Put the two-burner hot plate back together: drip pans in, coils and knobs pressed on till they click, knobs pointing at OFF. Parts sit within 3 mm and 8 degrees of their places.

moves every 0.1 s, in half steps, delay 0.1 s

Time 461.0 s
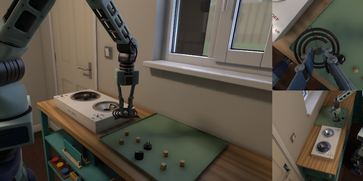C517 R488582446500600499596500527020e449459388

R436500612
R434500612
R434500612502498499500
R433500611
R440502602
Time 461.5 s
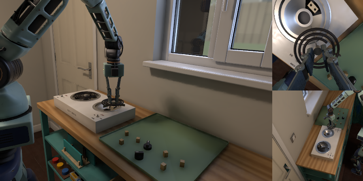C517 R471582474500600499596500527020e449461404

R448504588e505524556
R467514556e509522537
R486524526
R496516508
R498504501
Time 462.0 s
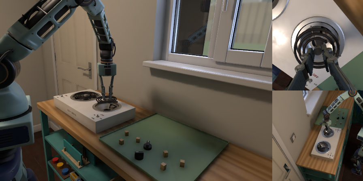C517 R462586490500600499596500527020e450467418

hold
hold
hold
hold
R500506500
R503514501
